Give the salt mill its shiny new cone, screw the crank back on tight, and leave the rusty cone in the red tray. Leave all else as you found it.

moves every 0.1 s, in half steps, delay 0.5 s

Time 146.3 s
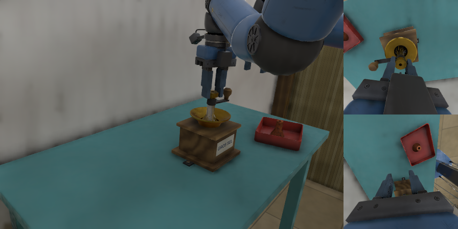C521 R569544469500600500575500434044e611508405 L530555427500600500410500457030e541509349

L501498497500452500500
L502500499500412500500
L500500500500394500500
L500500500500390500500
L500500500500388500500
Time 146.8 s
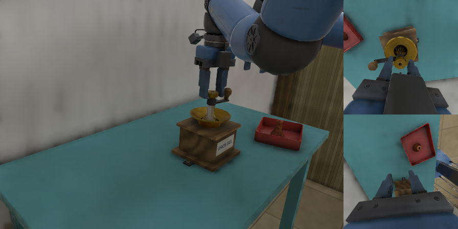C521 R569544469500600500575500434044e611508405 L530555427500600500411500455041e541509349

L500498500500390500500
L502498499500390500500
L500498500500388500500
L500500500500388500500
L500500500500390500500
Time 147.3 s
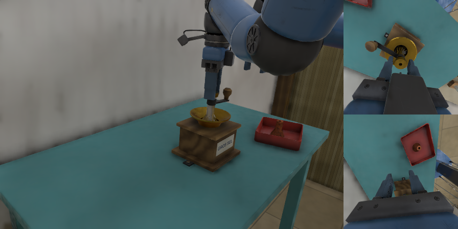C521 R569544469500600500575500434044e611508405 L530555427500600500485500401041e541509349

L500500500500390500500
L500500500499390498500
L500500500500388500500
L501500497500388500500
L502500499500390500500
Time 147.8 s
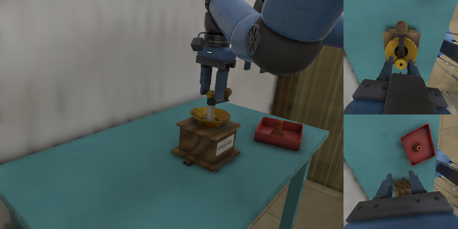C521 R569544469500600500575500434044e611508405 L530555427500600500578500438041e541509349

L500498500500390500500
L500498500500390500500
L500500500500390500500
L500500500500388500500
L500498500500388500500
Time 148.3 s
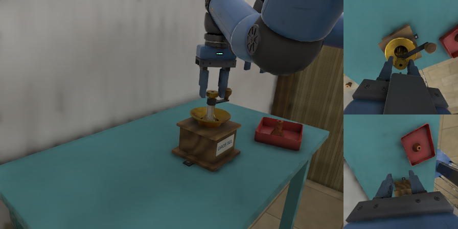C521 R569544469500600500575500434044e611508405 L530555427500600500593500536041e541509349

L500498500500390500500
L500500500500390500500
L501500497500390500500
L501500497500390500500
L500500500500390500500
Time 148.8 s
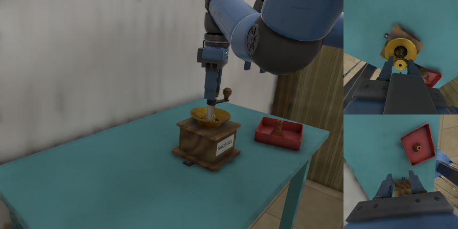C521 R569544469500600500575500434044e611508405 L530555427500600500515501599041e541509349

L500500500501392502486
L500498500501412502500
L502500499500438500500
L500500500500466500500
hold
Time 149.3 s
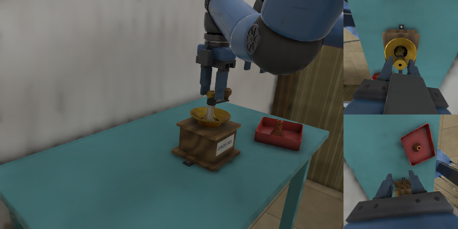C521 R569544469500600500575500434044e611508405 L530555427500600499422500563041e541509349

hold
hold
hold
hold
L498498501500546500500
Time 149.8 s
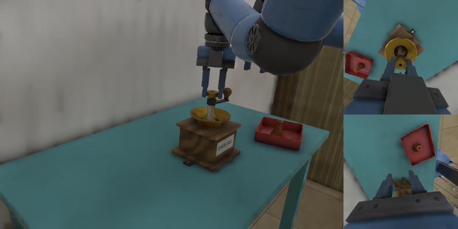C521 R569544469500600500575500434044e611508405 L530555427500600500402500518031e541509349

L498498501500592500500
L498498501500610500500
L498498501500612500500
L498498501502614499500
L498498501500614500500
L498498501500612500500
L498498501500612500500
